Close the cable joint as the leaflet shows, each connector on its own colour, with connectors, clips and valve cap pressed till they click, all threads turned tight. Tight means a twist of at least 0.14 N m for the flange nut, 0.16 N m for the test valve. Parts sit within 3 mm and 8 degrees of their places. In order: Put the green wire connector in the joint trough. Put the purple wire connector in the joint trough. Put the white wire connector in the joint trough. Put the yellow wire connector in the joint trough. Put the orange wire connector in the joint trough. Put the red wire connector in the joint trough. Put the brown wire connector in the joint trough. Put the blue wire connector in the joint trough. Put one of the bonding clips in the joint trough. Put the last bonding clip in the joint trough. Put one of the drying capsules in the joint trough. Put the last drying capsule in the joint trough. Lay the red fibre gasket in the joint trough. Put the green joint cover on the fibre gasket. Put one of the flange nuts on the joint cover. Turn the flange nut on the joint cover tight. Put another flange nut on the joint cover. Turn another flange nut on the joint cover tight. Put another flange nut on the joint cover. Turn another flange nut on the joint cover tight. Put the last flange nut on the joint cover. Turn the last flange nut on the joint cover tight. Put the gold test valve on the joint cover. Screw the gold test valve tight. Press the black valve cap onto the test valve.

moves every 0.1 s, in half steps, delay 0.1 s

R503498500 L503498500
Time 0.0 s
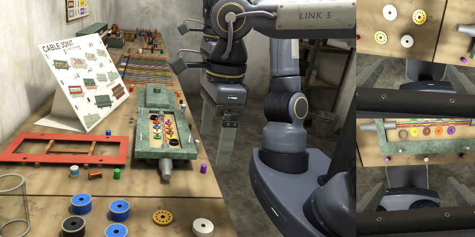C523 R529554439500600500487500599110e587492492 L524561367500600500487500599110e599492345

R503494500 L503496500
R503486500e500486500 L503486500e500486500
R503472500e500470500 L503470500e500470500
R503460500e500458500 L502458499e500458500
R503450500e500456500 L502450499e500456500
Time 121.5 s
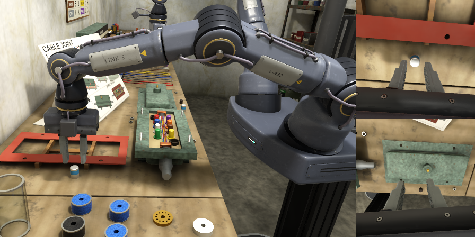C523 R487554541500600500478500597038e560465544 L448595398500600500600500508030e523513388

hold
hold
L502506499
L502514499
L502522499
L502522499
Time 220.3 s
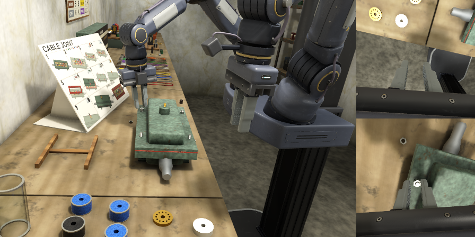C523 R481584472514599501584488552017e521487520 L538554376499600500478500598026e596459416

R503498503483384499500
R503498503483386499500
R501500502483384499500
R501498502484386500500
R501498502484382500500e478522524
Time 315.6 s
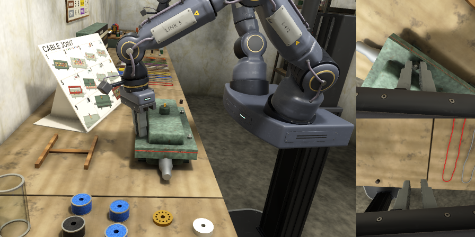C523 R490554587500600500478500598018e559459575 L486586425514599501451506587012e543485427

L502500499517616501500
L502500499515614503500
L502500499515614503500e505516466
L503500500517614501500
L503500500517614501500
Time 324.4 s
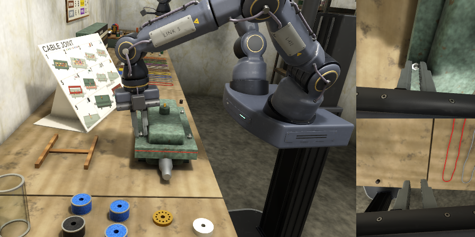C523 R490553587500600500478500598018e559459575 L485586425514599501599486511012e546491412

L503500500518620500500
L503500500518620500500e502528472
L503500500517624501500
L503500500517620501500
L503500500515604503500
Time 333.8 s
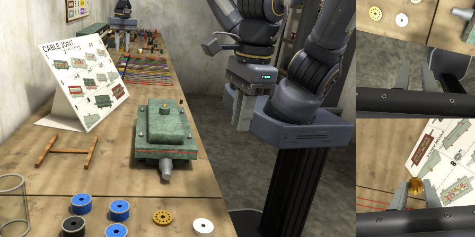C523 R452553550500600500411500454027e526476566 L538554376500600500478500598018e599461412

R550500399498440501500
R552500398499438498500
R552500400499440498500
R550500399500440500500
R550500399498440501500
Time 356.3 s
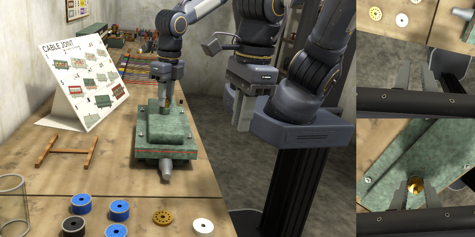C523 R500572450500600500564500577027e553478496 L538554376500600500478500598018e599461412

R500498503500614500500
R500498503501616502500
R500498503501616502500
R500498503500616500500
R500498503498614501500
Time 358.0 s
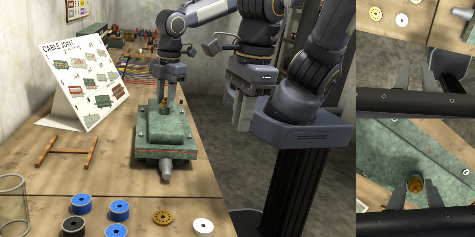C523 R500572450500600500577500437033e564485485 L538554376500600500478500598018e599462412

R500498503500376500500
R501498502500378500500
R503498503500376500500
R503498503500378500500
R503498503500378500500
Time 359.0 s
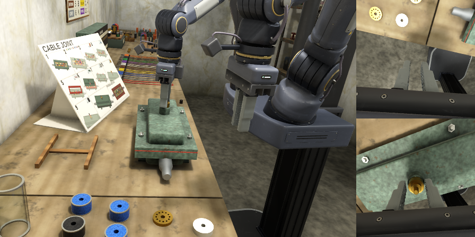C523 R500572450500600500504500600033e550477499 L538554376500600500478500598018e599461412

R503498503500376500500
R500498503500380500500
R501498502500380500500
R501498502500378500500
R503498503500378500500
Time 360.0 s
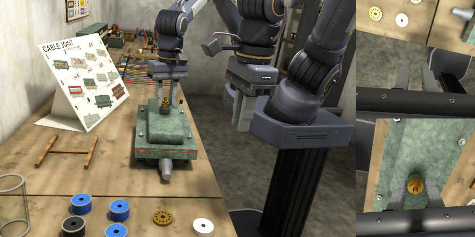C523 R500572450500600500418500443033e534479512 L538554376500600500478500598018e599462412

R503500503500378500500
R503500503500380500500
R501500502500380500500
R501498502500378500500
R501498502500386500500
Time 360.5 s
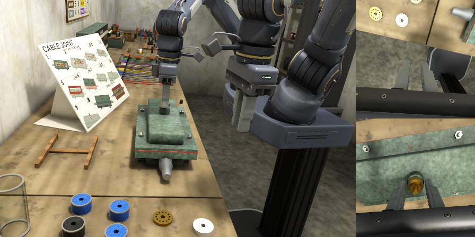C523 R500572450500600501513501401033e526483517 L538554376500600500478500598018e599461412

R503498503500416500500
R503498503500456500490
R503498503500482500500
hold
hold
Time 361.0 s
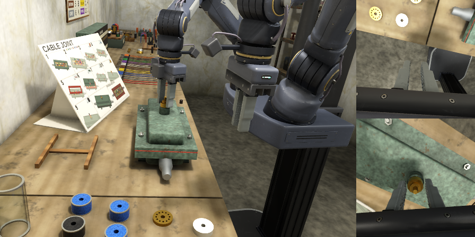C523 R500572450500600501562501421030e523485520 L538554376500600500478500598018e599461412

R501500502
hold
R501500502497500500495
hold
R501500502500500500500
hold
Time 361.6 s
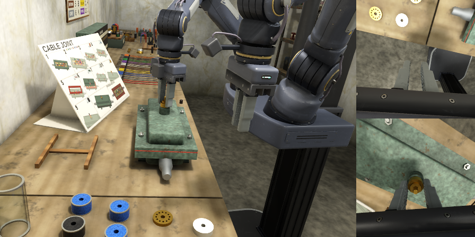C523 R500572450500600500562500421027e523485520 L538554376500600500478500598018e599461412

hold
R501500502500548500500
R501500502500598500500
R501500502500622500500
R501500502498620501500
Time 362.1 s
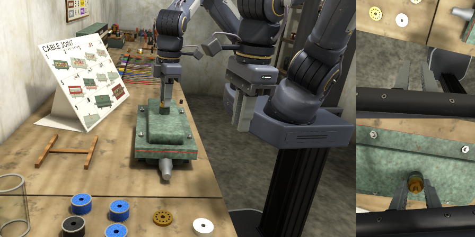C523 R500572450500600501521500402027e524484519 L538554376500600500478500598018e599462412

R501500502498620501500
R501500502500622500500
R501500502500622500500e530486474
R501500502500622500500
R501500502500620500500
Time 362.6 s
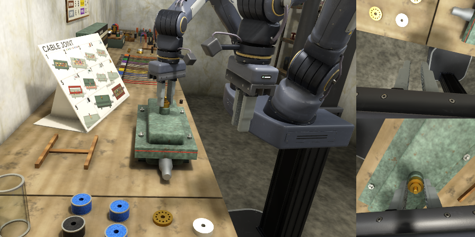C523 R500572450500600500423500436027e531480514 L538554376500600500478500598018e599462412

R501500502500622500500
R501500502500620500500
R501500502500622500500
R501500502500620500500
R501500502500624500500
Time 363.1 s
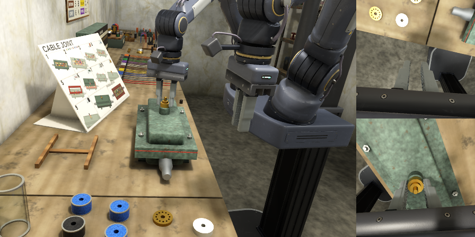C523 R500572450500600500408500538027e539477508 L538554376500600500478500598018e599461412

R501500502500622500500
R501500502500620500500
R501500502500620500500
R501500502500622500490e535506467
R500500503500620500500
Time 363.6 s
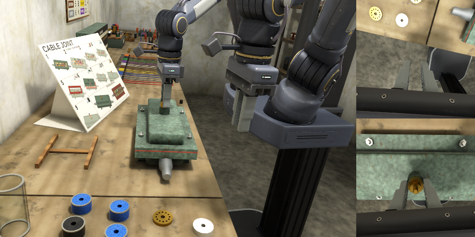C523 R500572450500600500492500600027e547477502 L538554376500600500478500598018e599461412

R500500503500622500500
R500500503500620500500
R500500503500622500500
R500500503501620502500
R500500503501622502500
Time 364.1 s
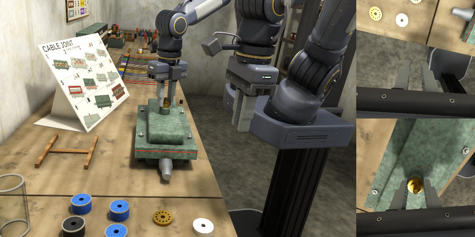C523 R500572450500600500585500553027e555478495 L538554376500600500478500598018e599462412

R500500503500622500500
R500500503500616500500
R500500503500598500500
R500500503500582500500e519518476
R500500503500564500500
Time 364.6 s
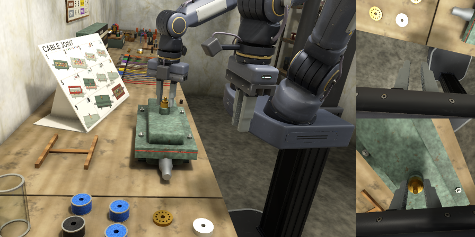C523 R500572450500600500591500458027e562482488 L538554376500600500478500598018e599462412

R500500503500550500500
R501500504500528500500 L503498503
R501500504500510500500
hold
hold
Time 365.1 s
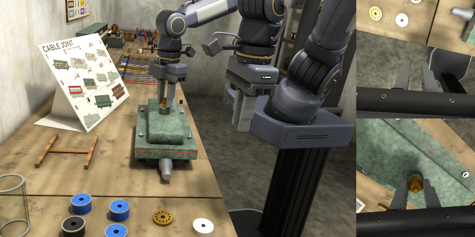C523 R500572450500600500574500433026e564484485 L538554376500600500478500598018e599461412

R503500503500496500510
R503500503500492500508
hold
hold
hold
R501498502
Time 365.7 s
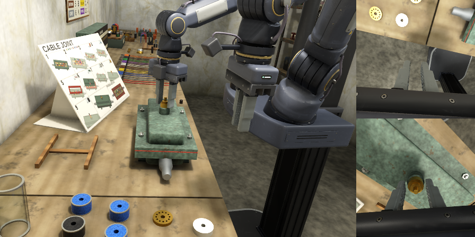C523 R500573450500600500576500435036e564484485 L538554376500600500478500598018e599461412

hold
hold
R503498503500472500500
R503498503500448500483
R500498503500458500500
hold
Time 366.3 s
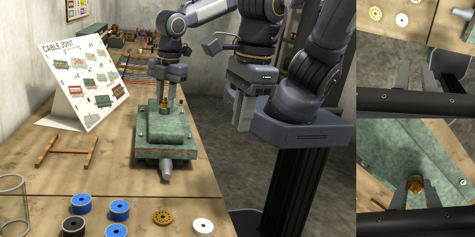C523 R500573450500600500587500450027e563483486 L538554376500600500478500598018e599461412

hold
R500498503498500501500
R500498503498508501500
R500498503500514500500
R500498503500518500500
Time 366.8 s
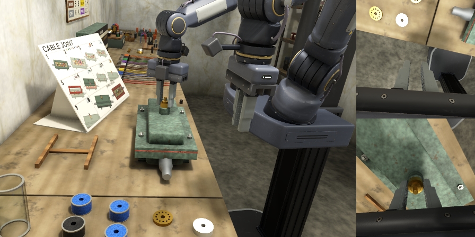C523 R500573450500600500589500455027e562483487 L538554376500600500478500598018e599461412

R500498503501516502500
R500498503500510503500
hold
R500498503500502500500
hold
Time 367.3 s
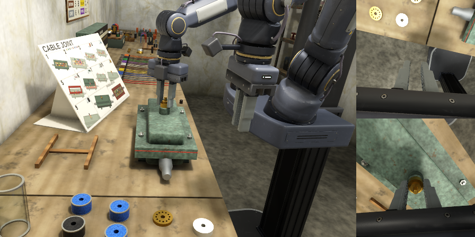C523 R500573450500600500584500446026e563483486 L538554376500600500478500598018e599461412

hold
R500498503498516501500
R500498503498530501500
R501498504500532500500
R501498504501526502500
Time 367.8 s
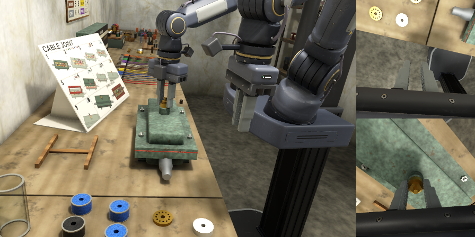C523 R500573450500600500578500437026e563484486 L538554376500600500478500598018e599461412

R501498502501522502500
R501498502500516500500
R501498502500510500500
hold
hold
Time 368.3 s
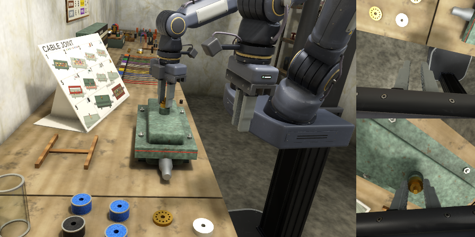C523 R500573450500600500567500426025e564485485 L538554376500600500478500598018e599461412

R500498503500502500510
R500498503500502500508
hold
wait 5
R503498503
hold
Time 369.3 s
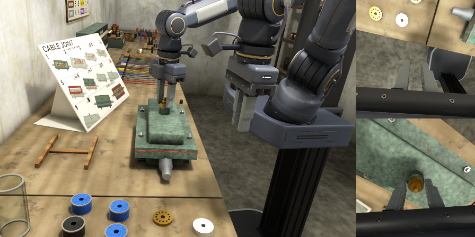C523 R500572450500600500566500425033e564485485 L538554376500600500478500598018e599461412

R503498503500492500500
R503500503500456500500
R503500503500418500500
R503500503500398500500e482486518
R501498502498400501500
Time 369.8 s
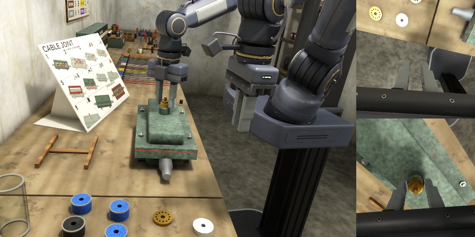C523 R500573450500600501590500457033e563483487 L538554376500600500478500598018e599461412

R501500502500420500500
R501498502500446500500
R503498503500472500500
R503498503
hold
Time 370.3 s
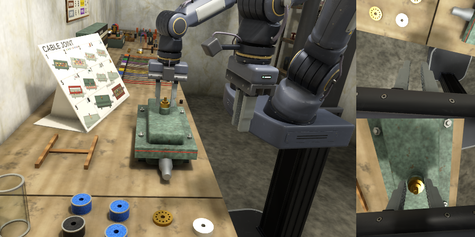C523 R500573450500600500600500508033e559481490 L538554376500600500478500598018e599461412

R501498502500502500479
hold
hold
hold
hold
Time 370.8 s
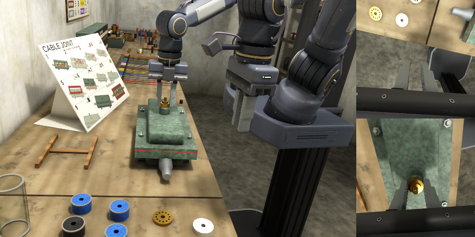C523 R500573450500600501600500508026e559481490 L538554376500600500478500598018e599461412

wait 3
R500500503500510500500
R500500503498518501500
R500500503498520501500
R500500503500514500500
R501500502500510500500
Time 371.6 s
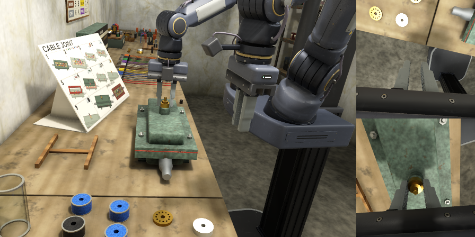C523 R500573450500600500600500498025e560481490 L538554376500600500478500598018e599461412

hold
hold
R500500503498508501500
R500500503498514501500
R500500503500514500500
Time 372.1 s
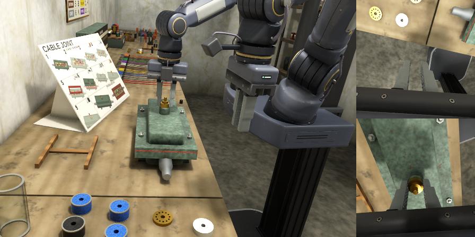C523 R500573450500600500600500493025e560481489 L538554376500600500478500598018e599461412

R500500503500512500500
hold
hold
R500500503500506500510
R500500503500506500508
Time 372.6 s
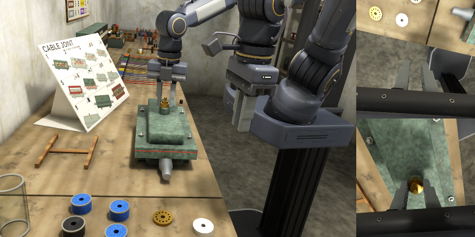C523 R500573450500600500599500488025e560481489 L538554376500600500478500598018e599461412

hold
hold
R504498502
hold
hold
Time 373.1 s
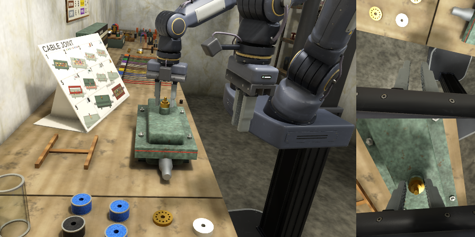C523 R500573450500600500599500485033e560482489 L538554376500600500478500598018e599461412

hold
R501480504
R501462504
R503452510
R505456525498500501492
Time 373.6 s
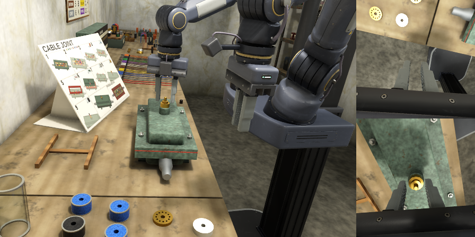C523 R500568450500600500599500485033e561480490 L538554376500600500478500598018e599461412

R510474555
R515494582
R520508604e521462540
R522518612e518464543
R521524614
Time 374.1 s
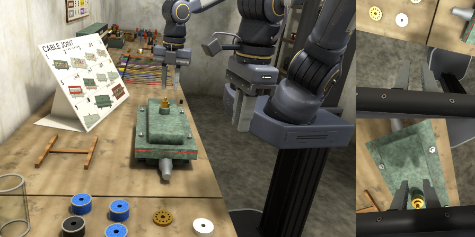C523 R504565469500600499599500485025e565471499 L538554376500600500478500598018e599461412

R521526611
R521530611
R521532614
R520530612
R521532611
